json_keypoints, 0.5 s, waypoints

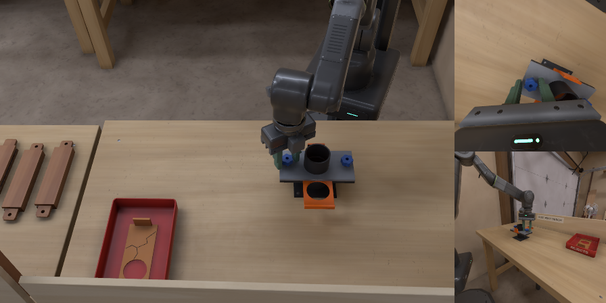R 557 -10 84, -1 0 -100, -78 62 1, 35. Base. Camera 1215 213 972, -55 -31 -78, -43 90 -6
{"arm": {"points": [557.6, -10.1, 204.0, 578.3, -27.2, 83.8, 535.3, 7.1, 84.1]}, "base": [0.0, 0.0, 0.000]}

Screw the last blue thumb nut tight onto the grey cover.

{"arm": {"points": [557.3, -9.9, 203.5, 581.3, 2.5, 83.4, 532.0, -22.0, 83.6]}, "base": [-0.1, 0.0, 0.000]}
